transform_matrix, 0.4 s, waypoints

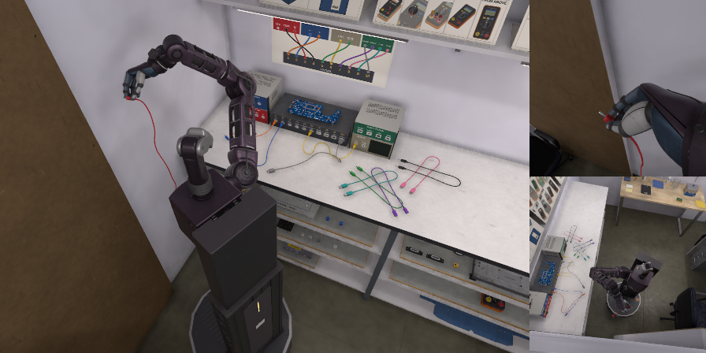R 391 -13 1437, -26 70 -66, 94 35 -1, 7, tips 14 28 105, 19 48 106, 4 47 106, -11 41 103, -24 41 92. Base. Camera -588 310 2125, 49 -43 -76, -69 -73 -3
matrix: -0.225 0.938 -0.265 0.391 0.620 0.348 0.704 -0.013 0.752 -0.006 -0.659 1.437; gripper: 0.007; thumb: 0.014 0.028 0.105; index: 0.019 0.048 0.106; middle: 0.004 0.047 0.106; ring: -0.011 0.041 0.103; little: -0.024 0.041 0.092
base: 0.000 0.000 0.000

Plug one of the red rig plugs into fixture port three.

matrix: -0.225 0.937 -0.266 0.392 0.620 0.348 0.703 -0.013 0.752 -0.007 -0.660 1.437; gripper: 0.000; thumb: 0.015 0.050 0.097; index: 0.017 0.035 0.101; middle: 0.004 0.039 0.102; ring: -0.010 0.040 0.102; little: -0.023 0.041 0.092
base: 0.070 0.003 -0.212
